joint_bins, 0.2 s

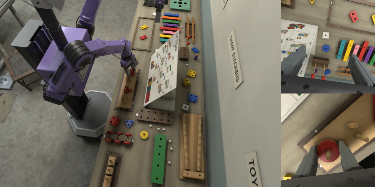R joints 148 -12 52 101 -19 -64 -59, 396 68 41, 17 -10 -98, -50 -86 0, 47. L joints 159 14 6 65 24 -117 39, 530 320 303, 0 0 -100, 0 100 0, 94. Torso joints 586. Base. Camera 551 -605 950, -6 49 -87, 99 14 1

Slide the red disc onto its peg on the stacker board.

128 127 128 129 127 130 128 102 128 128 128 128 128 128 128 255 128 128 128 128
